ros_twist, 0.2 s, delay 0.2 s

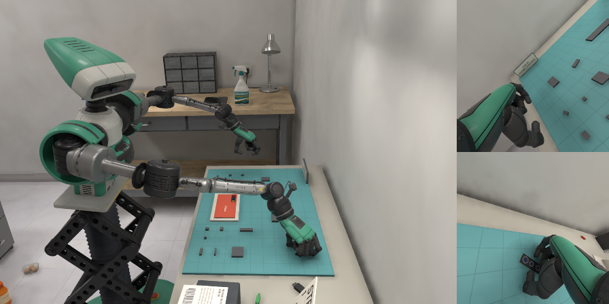R 722 -254 4, -1 1 -100, 83 -56 -1, 17, tips 17 24 107, 17 69 107, 6 44 74, -10 40 66, -21 39 60. L 544 309 84, 0 0 -100, -98 17 0, 25, tips 16 -19 106, 17 -74 107, 6 -44 74, -10 -41 66, -21 -39 59. Base. Camera 583 -1165 752, -8 91 -40, 100 6 -4

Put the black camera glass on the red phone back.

right_twist: {linear: {x: 0.000, y: -0.003, z: -0.001}, angular: {x: -0.05, y: 0.00, z: -0.01}}
right_gripper: {position: 0.010}
right_thumb: {thumb_x: 0.005, thumb_y: 0.010, thumb_z: 0.000}
right_index: {index_x: 0.005, index_y: -0.015, index_z: 0.002}
right_middle: {middle_x: 0.000, middle_y: 0.000, middle_z: 0.000}
right_ring: {ring_x: 0.000, ring_y: 0.000, ring_z: 0.000}
right_little: {little_x: 0.000, little_y: 0.000, little_z: 0.000}
left_twist: {linear: {x: 0.000, y: 0.000, z: 0.000}, angular: {x: 0.00, y: 0.00, z: 0.00}}
left_gripper: {position: 0.025}
left_thumb: {thumb_x: 0.000, thumb_y: 0.000, thumb_z: 0.000}
left_index: {index_x: 0.000, index_y: 0.000, index_z: 0.000}
left_middle: {middle_x: 0.000, middle_y: 0.000, middle_z: 0.000}
left_ring: {ring_x: 0.000, ring_y: 0.000, ring_z: 0.000}
left_little: {little_x: 0.000, little_y: 0.000, little_z: 0.000}
cmd_vel: {linear: {x: 0.000, y: 0.000}, angular: {z: 0.00}}
